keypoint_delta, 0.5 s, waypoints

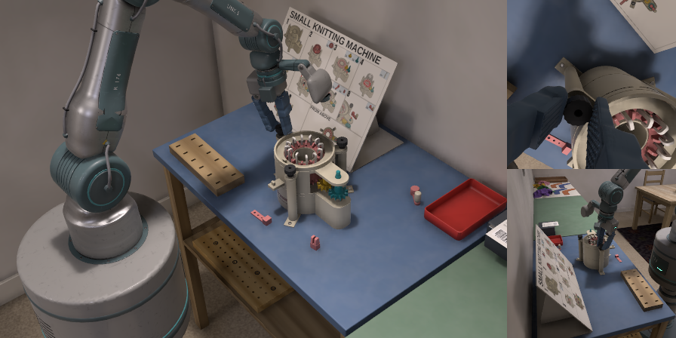R -2 995 1369, 17 98 -7, 87 -18 -45, 24. Base. Camera 1160, -5 63 77, 100 8 0

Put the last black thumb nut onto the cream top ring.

R503500498487502507515497499 B500500500
